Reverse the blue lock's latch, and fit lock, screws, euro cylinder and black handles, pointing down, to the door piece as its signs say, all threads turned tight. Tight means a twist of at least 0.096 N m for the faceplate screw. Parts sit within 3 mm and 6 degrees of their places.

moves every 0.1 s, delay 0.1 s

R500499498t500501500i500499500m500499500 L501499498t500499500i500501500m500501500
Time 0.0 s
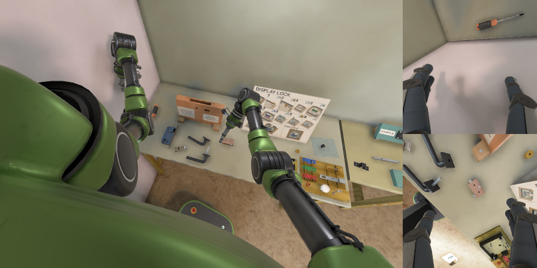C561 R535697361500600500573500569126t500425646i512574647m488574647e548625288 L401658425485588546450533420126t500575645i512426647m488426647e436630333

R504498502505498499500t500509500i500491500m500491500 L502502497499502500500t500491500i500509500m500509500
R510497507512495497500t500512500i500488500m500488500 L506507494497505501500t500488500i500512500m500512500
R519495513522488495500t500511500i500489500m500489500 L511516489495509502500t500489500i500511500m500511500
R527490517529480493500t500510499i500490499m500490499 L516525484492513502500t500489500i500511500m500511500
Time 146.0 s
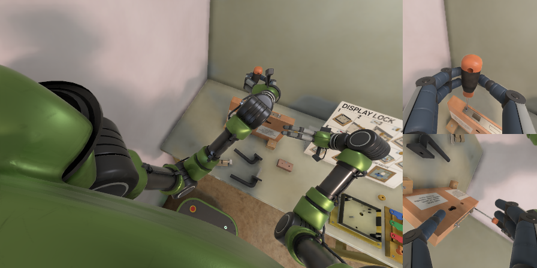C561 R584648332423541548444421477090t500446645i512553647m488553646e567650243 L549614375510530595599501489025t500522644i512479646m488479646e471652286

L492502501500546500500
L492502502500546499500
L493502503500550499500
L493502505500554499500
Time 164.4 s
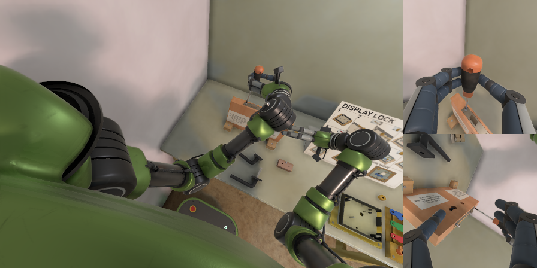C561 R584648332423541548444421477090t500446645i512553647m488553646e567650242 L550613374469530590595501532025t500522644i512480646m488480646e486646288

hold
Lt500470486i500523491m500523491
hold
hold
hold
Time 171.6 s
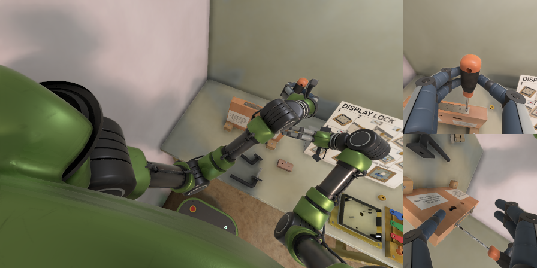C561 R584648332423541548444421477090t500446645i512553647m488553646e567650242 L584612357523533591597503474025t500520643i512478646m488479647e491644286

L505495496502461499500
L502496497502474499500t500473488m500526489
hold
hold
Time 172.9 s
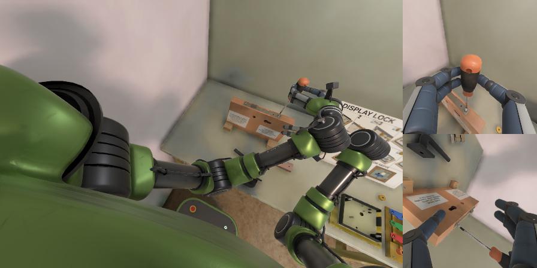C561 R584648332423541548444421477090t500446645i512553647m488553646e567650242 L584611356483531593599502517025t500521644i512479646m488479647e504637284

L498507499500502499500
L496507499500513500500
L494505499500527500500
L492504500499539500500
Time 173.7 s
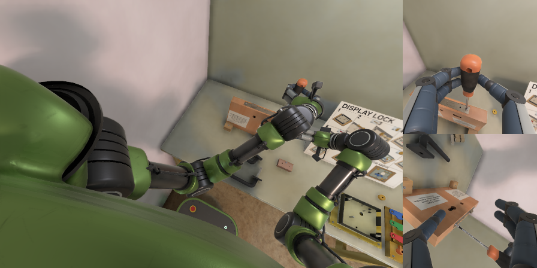C561 R584648332423541548444421477090t500446645i512553647m488553646e568650243 L583613357534532588593502463025t500521644i512479646m488479646e484647288

L493504503500552500500
L493504504500556500500
L493503505500558499500
L493503506500556499500
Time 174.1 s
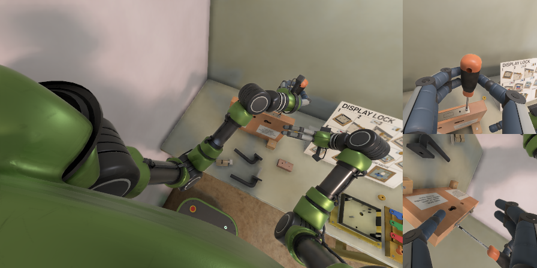C561 R584648333423541548444421477090t500446645i512553647m488553646e568650243 L583613358576533557559503419025t500521644i512479646m488479646e479647298

L494501507499549499500
L495497505499534500500
L497494501499515500500
L499494496500489500500
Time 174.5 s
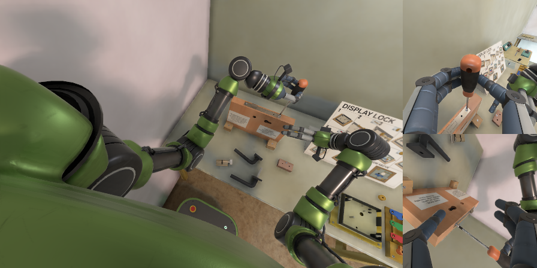C561 R584648332423541548444421477090t500446645i512553647m488553646e567650242 L582613358594532515515502401025t500521644i512479646m488479646e482640311

L501495492501467500500
L502496490501453500500
L502497491501447500500
L502496493501446499500
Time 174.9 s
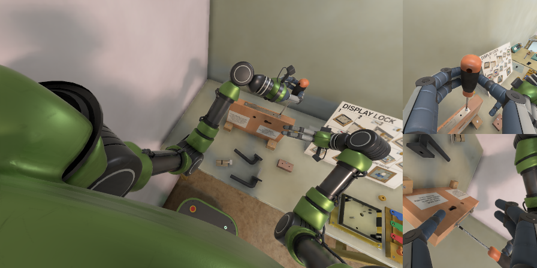C561 R584648332423541548444421477090t500446645i512553647m488553646e567650242 L583612357583534544546502411025t500521644i512479646m488479646e479646298

L503497495501447498500
L504496495501448498500
L504496495501449498500
L505496495501448499500
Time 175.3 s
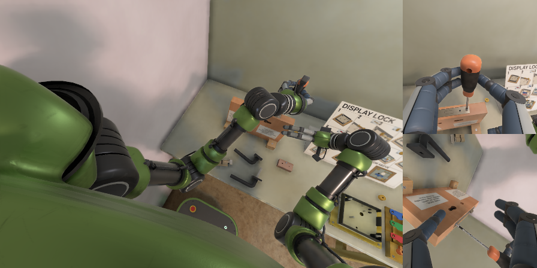C561 R584648332423541548444421477090t500446645i512553647m488553646e567650242 L583612357546534582587503450025t500521644i512479646m488479646e484647288

L506496496502448499500
L506496496502454499500
L504496497502463499500
L502496497502476499500
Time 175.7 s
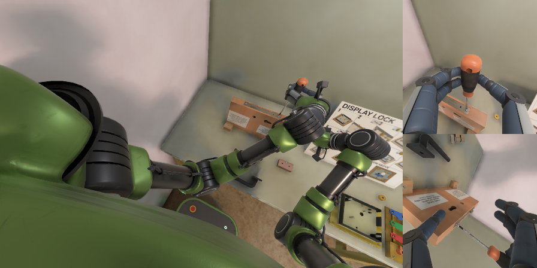C561 R584648332423541548444421477090t500446645i512553647m488553646e567650242 L584612357498533594600502501025t500521644i512479646m488479646e500640284

L500496498501487499500
hold
L498498499
hold
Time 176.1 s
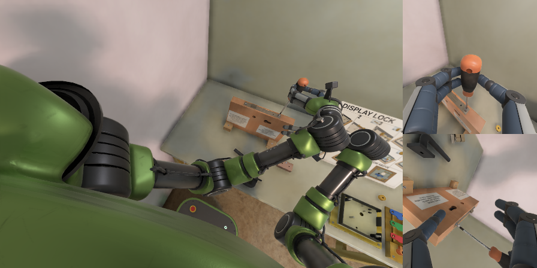C561 R584648332423541548444421477090t500446645i512553647m488553646e567650242 L584611356483532593599501517025t500521644i512479646m488479646e504637284

hold
hold
hold
L498500500499500501500t500474488
L498503500
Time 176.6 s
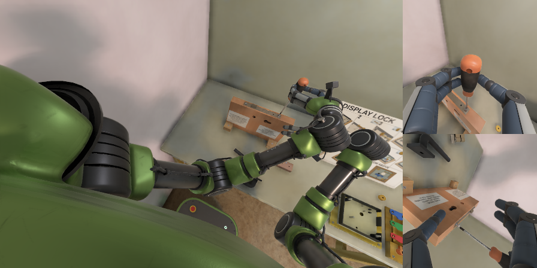C561 R584648332423541548444421477090t500446645i512553647m488553646e567650242 L584611356483532593599502517025t500521644i512479646m488479646e504637284

L498507500499502501500
L496507499500514500500
L494505499500527500500
L491504499500539500500
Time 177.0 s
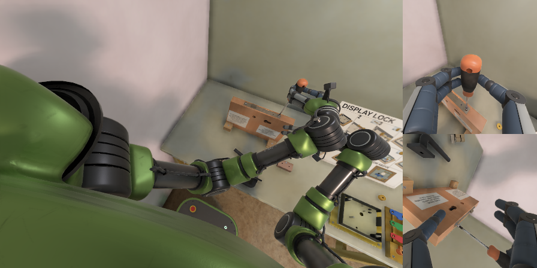C561 R584648332423541548444421477090t500446645i512553647m488553646e567650243 L584613357494533594600503506025t500521644i512479646m488479646e499640284

L490503501499545500500
L490504501500549500500
L491503502500550500500
L492503502500551500500
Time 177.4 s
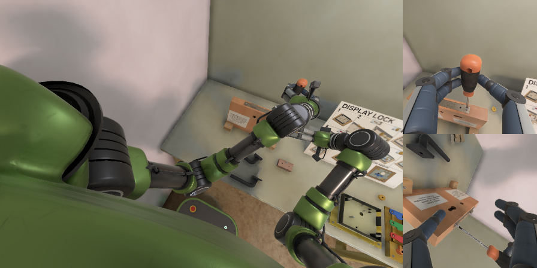C561 R584648332423541548444421477090t500446645i512553647m488553646e568650243 L583613357539533586590503457025t500521644i512479646m488479646e484647288

L493504503500553500500
L493504504500556500500
L493503506500558500500
L493503507500556500500
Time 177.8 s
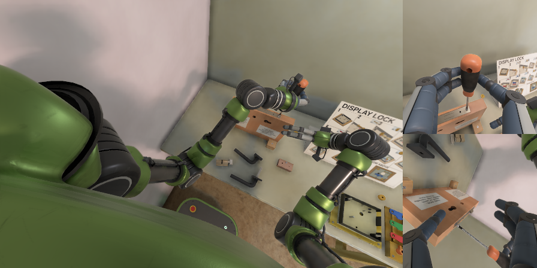C561 R584648333423541548444421477090t500446645i512553647m488553646e568650243 L583613358580533550552504415025t500521644i512479646m488479646e479647299

L494501507499549499500
L495497504499533499500
L496494501499514500500
L499494497500489501500
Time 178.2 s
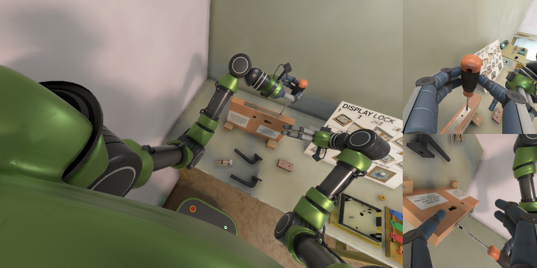C561 R584648332423541548444421477090t500446645i512553647m488553646e567650242 L582613358594533514514502401025t500521644i512479646m488479646e481640310

L501495493501467501500
L502496490501453500500
L502497491501447499500
L502497493501446499500
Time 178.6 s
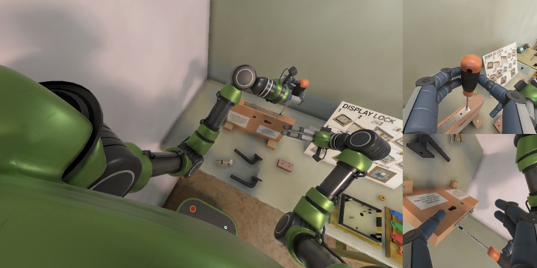C561 R584648332423541548444421477090t500446645i512553647m488553646e567650242 L583612357580535550552503415025t500521644i512479646m488479646e480646299

L503497494501446498500
L504497495501447498500
L505496495502448498500
L505496495502447499500
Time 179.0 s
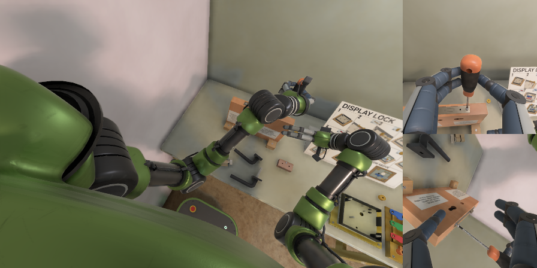C561 R584648332423541548444421477090t500446645i512553647m488553646e567650242 L583612357539534585590503457025t500521644i512479646m488479646e485647288

L506496495502448499500
L505495496502454499500
L504495497501464499500
L501496498501477499500
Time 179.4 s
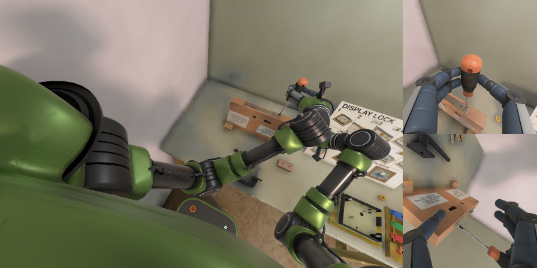C561 R584648332423541548444421477090t500446645i512553647m488553646e567650242 L584612357493533594600503507025t500521644i512479646m488479646e500639285

L499497498
hold
hold
hold
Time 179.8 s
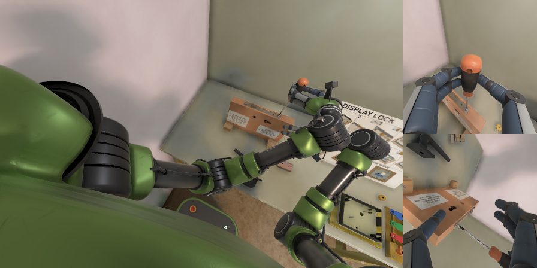C561 R584648332423541548444421477090t500446645i512553647m488553646e567650242 L584611356483533593599502517025t500521644i512479646m488479646e504637284

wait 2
L499503500
L498507500500502500500
L496508500500513500500
L494505500500527500500
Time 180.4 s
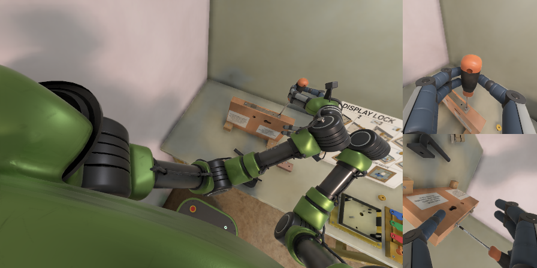C561 R584648332423541548444421477090t500446645i512553647m488553646e567650242 L584613356484533593599502516025t500521644i512479646m488479646e502638284

L492504500500539500500
L490504500500546500500
L490504501500549500500
L491503502500550500500
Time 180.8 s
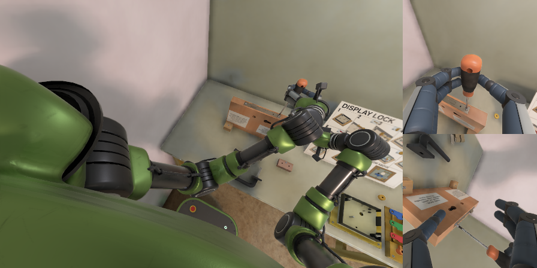C561 R584648332423541548444421477090t500446645i512553647m488553646e567650243 L584613357522533592597503476025t500521644i512479646m488479646e487646287

L492503502500550500500
L493504503500552500500
L493504504500556500500
L493503506500558500500
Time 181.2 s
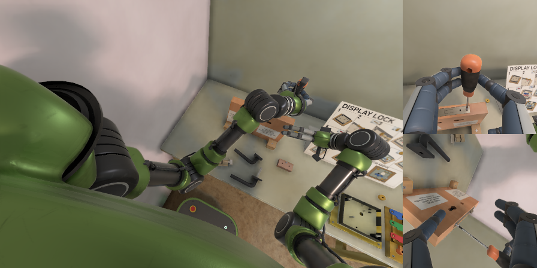C561 R584648332423541548444421477090t500446645i512553647m488553646e567650243 L583613357566533568571503429025t500521644i512479646m488479646e479648294

L493503506500556500500
L494501506499549499500
L495497504499534499500t500474489i500526488m500525489
L496494502500515500500
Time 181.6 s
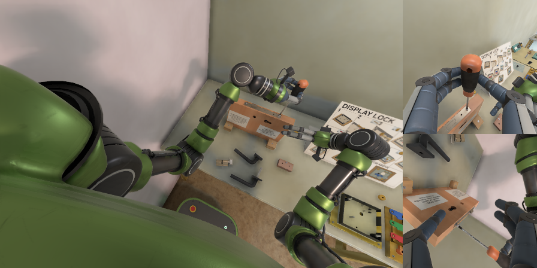C561 R584648332423541548443421477090t500446645i512553647m488553646e568650243 L582613358592533521521503402025t500521644i512479646m488479646e481641310

L499494497500489501500
L501494493500467501500
L502496490501453500500
L502497491501447499500
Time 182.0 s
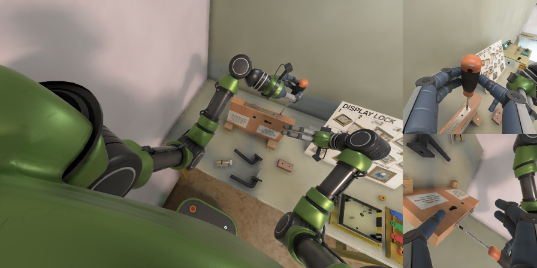C561 R584648332423541548444421477090t500446645i512553647m488553646e567650242 L582612357589534531532502405025t500522644i512479646m488479646e480644302

L502497492501446499500
L503497494501446498500
L503497495501447498500
L504496495502448499500
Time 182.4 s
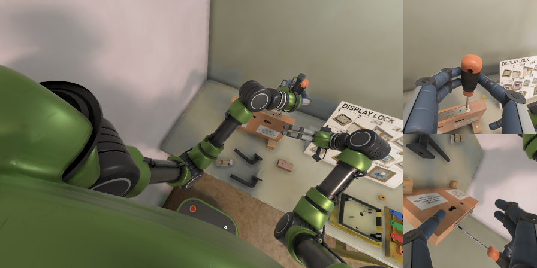C561 R584648332423541548444421477090t500446645i512553647m488553646e567650242 L583612357556535575579503439025t500522644i512479646m488480646e482648290

L505496495502447499500
L506496495502448499500
L506496496502454499500
L504496497502464499500
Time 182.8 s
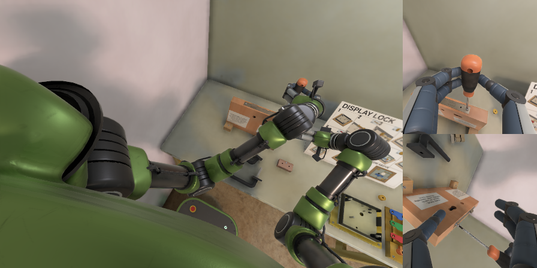C561 R584648332423541548444421477090t500446645i512553647m488553646e567650242 L584612357508534594600503491025t500522644i512479646m488480646e497642285

L502496498501477499500
hold
hold
hold
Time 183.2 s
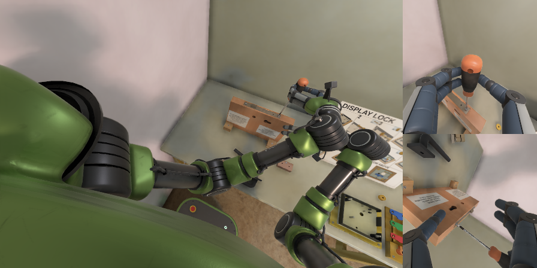C561 R584648332423541548444421477090t500446645i512553647m488553646e567650242 L584612356484533593599502516025t500522644i512480646m488480646e503637284

hold
L498499499
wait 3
L498503500
L498507500501502499500
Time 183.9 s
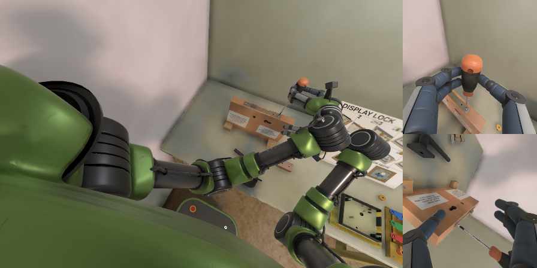C561 R584648332423541548444421477090t500446645i512553647m488553646e567650242 L584611356483533593599502517025t500522644i512480646m488480646e504637284

L496508500501513500500
L494505500500527500500
L492504500500539500500
L491503500499545500500
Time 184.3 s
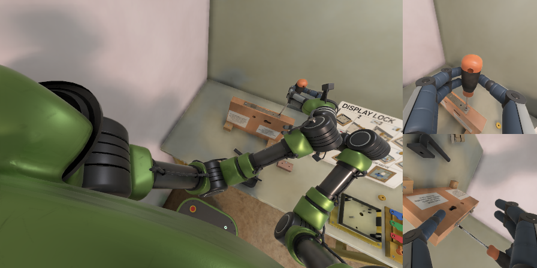C561 R584648332423541548444421477090t500446645i512553647m488553646e567650243 L584613357499532595600502501025t500522644i512480646m488480646e495643285

L491504501500548500500
L491504502500550500500
L492503503500551500500
L492504503500553500500
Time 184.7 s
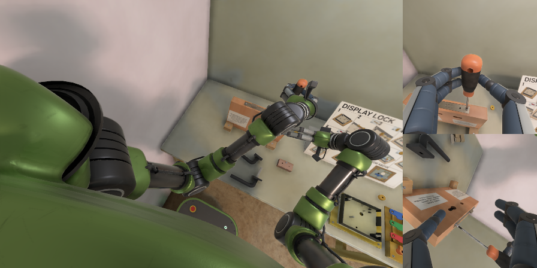C561 R584648332423541548444421477090t500446645i512553647m488553646e568650243 L583613357545533583588502452025t500522644i512479646m488480646e481648289

L493504504500556500500
L493503505500558500500
L494503506500556499500
L494501507499549499500
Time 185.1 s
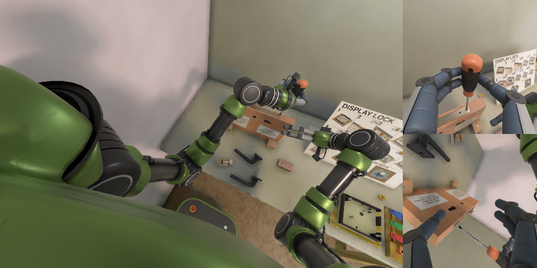C561 R584648333423541548443421477090t500446645i512553647m488553646e568650243 L583613358584533544546503411025t500522644i512480646m488480646e480645303

L495497505499534499500
L496494502500515500500
L499494497500489501500
L501494492500467501500
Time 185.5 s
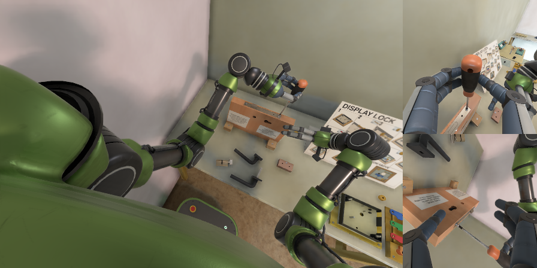C561 R584648332423541548444421477090t500446645i512553647m488553646e567650242 L581613358594532514514502401025t500522644i512480646m488480646e481641309

L502496490501453500500
L502497491501447499500
L502497493501446499500
L503497494501447498500
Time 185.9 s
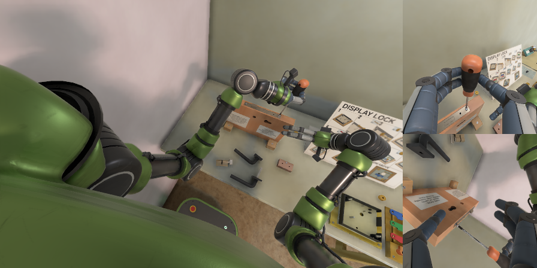C561 R584648332423541548444421477090t500446645i512553647m488553646e567650242 L583612357576534555558502419025t500522644i512480646m488480646e479647295

L503497495501448498500
L504496495502449498500
L505496495502448499500
L506496495502448499500
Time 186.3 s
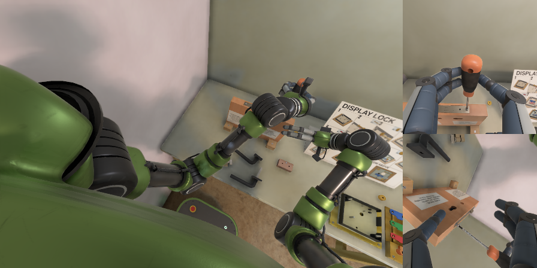C561 R584648332423541548444421477090t500446645i512553647m488553646e567650242 L583613357535534588593502463025t500522644i512480646m488480646e487646286

L506496496501454499500
L505496496501463499500t500472488i500525489
L502496497501476499500
hold
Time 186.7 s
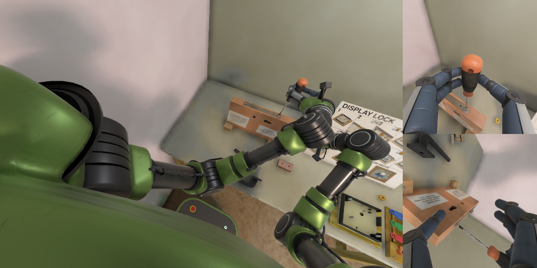C561 R584648332423541548444421477090t500446645i512553647m488553646e567650242 L584612357490533594600502510025t500522644i512480646m488480646e502638284

L498497499501494500500
hold
hold
L499500499500500500500
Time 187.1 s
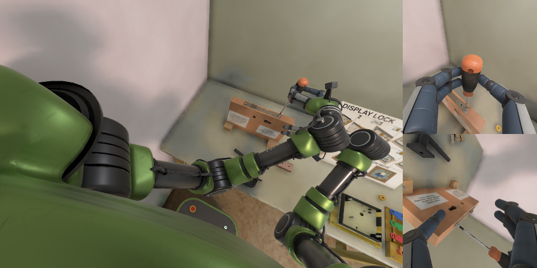C561 R584648332423541548444421477090t500446645i512553647m488553646e567650242 L584611356483532593598501518025t500522644i512480646m488480646e504637284

hold
hold
L498499500
hold
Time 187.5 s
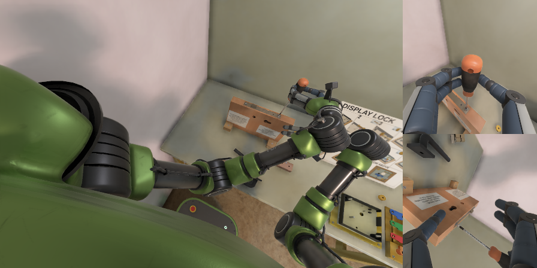C561 R584648332423541548444421477090t500446645i512553647m488553646e567650242 L584612356483532593598502517025t500522644i512480646m488480646e504637284

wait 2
L498503499
L498507499500502500500
L496508499500514500500
L494505500500527500500
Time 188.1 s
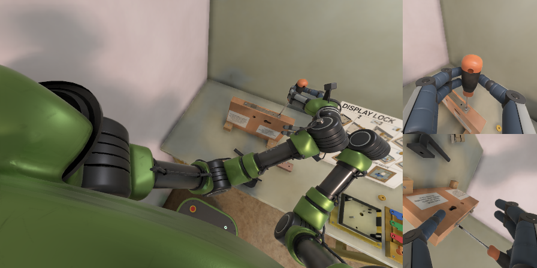C561 R584648332423541548444421477090t500446645i512553647m488553646e567650242 L584613356486532594599502514025t500522644i512480646m488480646e502638284

L491504500499539500500
L490504501499545500500
L490504502500549500500
L491504502500550500500
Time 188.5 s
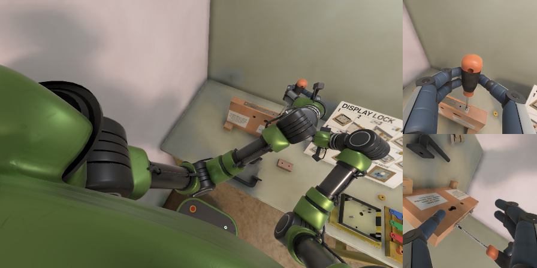C561 R584648332423541548444421477090t500446645i512553647m488553646e567650243 L583613357528533590595502470025t500522644i512480646m488480646e487646287

L492504503500551500500
L493504503500552500500
L493504504500556500500
L493503505500558500500
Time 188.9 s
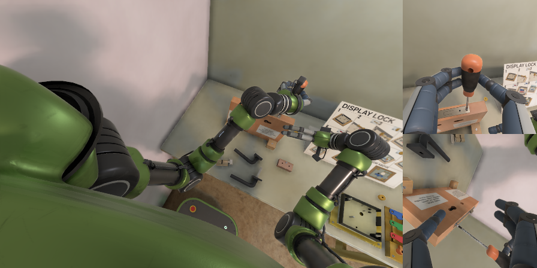C561 R584648333423541548444421477090t500446645i512553647m488553646e568650243 L583613358571533562565502424025t500522644i512480646m488480646e479648294

L493503507500556499500
L494502507500549499500
L495497505500534499500
L497494501500515500500
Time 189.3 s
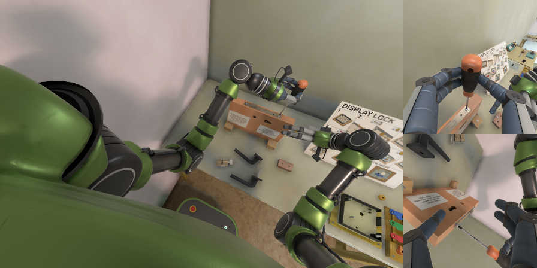C561 R584648332423541548443421477090t500446645i512553647m488553646e567650242 L582613358593532517517502402025t500522644i512480646m488480646e481641309

L499494497500489501500
L501495493500467501500
L502496490500453500500
L501497491501447499500
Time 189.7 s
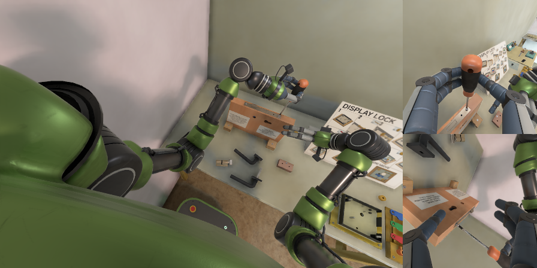C561 R584648332423541548444421477090t500446645i512553647m488553646e567650242 L582613357586534537539502408025t500522644i512480646m488480646e479645302

L502497493501446499500
L503497494501447499500
L504497495501448499500
L504496495502449498500t500471487m500523490
